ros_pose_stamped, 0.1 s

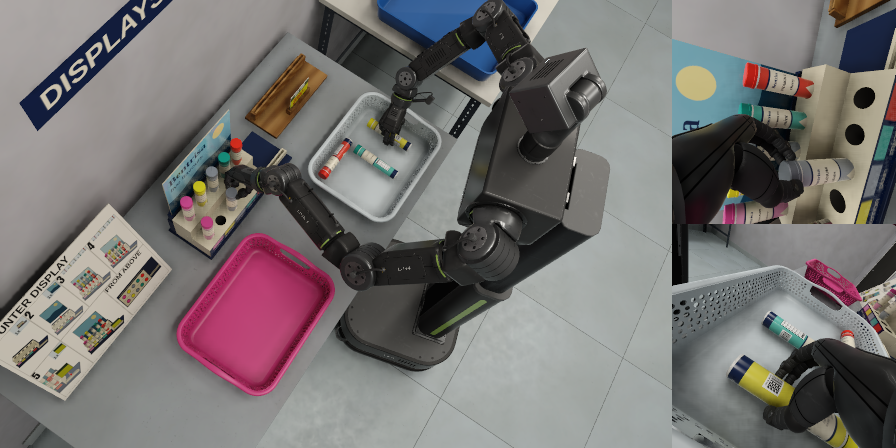R 286 -298 32, -19 5 -98, 25 97 0, 30, tips 13 18 104, 20 60 105, 5 61 105, -8 34 56, -18 33 50. L 654 106 165, 31 41 -86, -81 58 -1, 22, tips 12 -20 104, 20 -52 105, 6 -58 106, -8 -36 47, -18 -35 43. Base. Camera 390 704 1641, -1 -38 -93, -94 -31 14
right_pose: {position: {x: 0.2861, y: -0.2980, z: 0.0316}, orientation: {x: -0.126, y: -0.987, z: -0.011, w: 0.099}}
right_gripper: {position: 0.0300}
right_thumb: {thumb_x: 0.0126, thumb_y: 0.0179, thumb_z: 0.1043}
right_index: {index_x: 0.0202, index_y: 0.0603, index_z: 0.1048}
right_middle: {middle_x: 0.0052, middle_y: 0.0608, middle_z: 0.1047}
right_ring: {ring_x: -0.0080, ring_y: 0.0338, ring_z: 0.0556}
right_little: {little_x: -0.0176, little_y: 0.0326, little_z: 0.0500}
left_pose: {position: {x: 0.6539, y: 0.1061, z: 0.1655}, orientation: {x: -0.442, y: 0.857, z: 0.116, w: 0.238}}
left_gripper: {position: 0.0220}
left_thumb: {thumb_x: 0.0124, thumb_y: -0.0203, thumb_z: 0.1043}
left_index: {index_x: 0.0204, index_y: -0.0521, index_z: 0.1046}
left_middle: {middle_x: 0.0058, middle_y: -0.0576, middle_z: 0.1059}
left_ring: {ring_x: -0.0084, ring_y: -0.0362, ring_z: 0.0469}
left_little: {little_x: -0.0182, little_y: -0.0347, little_z: 0.0432}
base: {forward: 0.0000, left: 0.0000, turn_left: 0.000}

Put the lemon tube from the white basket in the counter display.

right_pose: {position: {x: 0.2862, y: -0.2980, z: 0.0316}, orientation: {x: -0.126, y: -0.987, z: -0.011, w: 0.099}}
right_gripper: {position: 0.0245}
right_thumb: {thumb_x: 0.0131, thumb_y: 0.0245, thumb_z: 0.1034}
right_index: {index_x: 0.0197, index_y: 0.0577, index_z: 0.1048}
right_middle: {middle_x: 0.0052, middle_y: 0.0582, middle_z: 0.1051}
right_ring: {ring_x: -0.0080, ring_y: 0.0339, ring_z: 0.0550}
right_little: {little_x: -0.0174, little_y: 0.0326, little_z: 0.0500}
left_pose: {position: {x: 0.6536, y: 0.1061, z: 0.1672}, orientation: {x: -0.442, y: 0.857, z: 0.116, w: 0.238}}
left_gripper: {position: 0.0233}
left_thumb: {thumb_x: 0.0124, thumb_y: -0.0192, thumb_z: 0.1043}
left_index: {index_x: 0.0204, index_y: -0.0530, index_z: 0.1046}
left_middle: {middle_x: 0.0059, middle_y: -0.0586, middle_z: 0.1059}
left_ring: {ring_x: -0.0085, ring_y: -0.0364, ring_z: 0.0465}
left_little: {little_x: -0.0177, little_y: -0.0340, little_z: 0.0431}
base: {forward: -0.0001, left: -0.0001, turn_left: 0.000}
